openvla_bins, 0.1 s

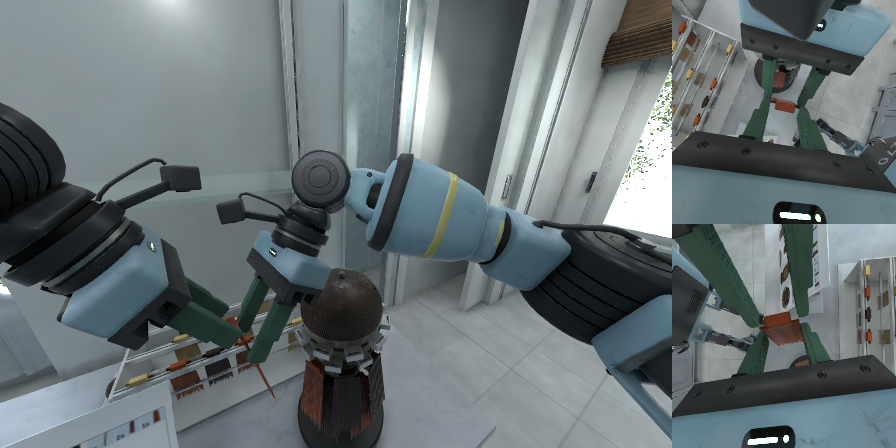R -104 138 277, -43 90 -5, -63 -26 73, 46. L -128 108 248, 42 67 61, 63 26 -73, 39. Base. Camera 596, 0 -94 -34

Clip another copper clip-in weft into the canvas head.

137 131 132 127 129 128 78 123 124 127 128 123 126 90 128 128 128
